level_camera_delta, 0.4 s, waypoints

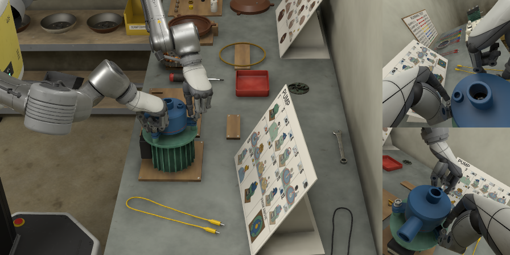R -150 1075 1469, 1 99 12, 100 0 -3, 9, tips 16 33 134, 17 68 136, 7 47 80, -11 44 71. L -38 1074 1526, -11 99 -6, -47 0 88, 4, tips 16 -35 134, 17 -64 135, 7 -48 75, -11 -44 66. Base. Camera 1246, -2 59 81, 100 4 0

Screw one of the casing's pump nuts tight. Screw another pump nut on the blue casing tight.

R499500500500502500497t500503500i500496500m500500500r500500500 L500500499500502500501t500500500i499497501m500500504r500501504 B500500500
